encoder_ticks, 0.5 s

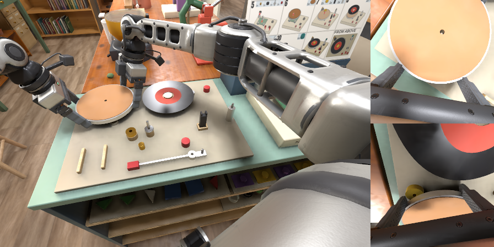R joints 83 20 -85 47 -78 79 113, 597 -122 34, -1 33 -94, -100 -3 0, 107. L joints 92 8 -109 45 122 -67 122, 592 30 34, 1 -33 -94, -100 -3 0, 107. Torso joints 324. Base. Head -32 48. Camera 107 -42 396, 57 -36 -74, -53 -85 0
2994,2273,1078,2581,1156,2953,3336,107,3097,2140,809,2561,3431,1280,3437,107,324,0,0,2048,1684,2593

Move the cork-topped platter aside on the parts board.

3013,2300,1082,2661,1160,2957,3390,106,3132,2184,812,2655,3423,1292,3489,106,324,0,0,2048,1686,2593
